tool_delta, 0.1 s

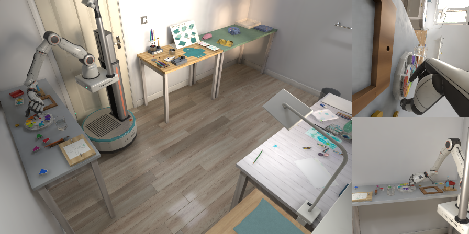R -1148 1150 1409, -28 57 -77, 94 -1 -34, 41, tips 21 23 177, 21 108 178, 9 62 98, -14 58 84, -31 57 77. Base. Camera 1196, 0 64 77, 100 0 0

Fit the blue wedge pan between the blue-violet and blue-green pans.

R484496486497501499508t500496500i500506500m499500507r500500504l501499505 B500500500
